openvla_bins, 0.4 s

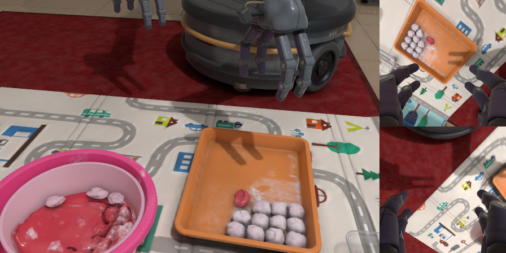R -143 -317 1018, -1 83 56, 60 45 -66, 151, tips 22 -87 176, 22 87 176, -22 87 176, -22 -87 176. L 171 -100 767, -1 87 49, -42 -45 79, 113, tips 22 69 176, 22 -63 176, -22 -63 176, -22 63 176. Camera 593, 1 -83 -56

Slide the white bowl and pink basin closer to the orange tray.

106 98 173 128 128 128 255 128 128 128 128 128 128 128 128 128 128 128 128 57 130 107 114 154 142 141 128 119 128 128 139 127 128 139 127 128 117 127
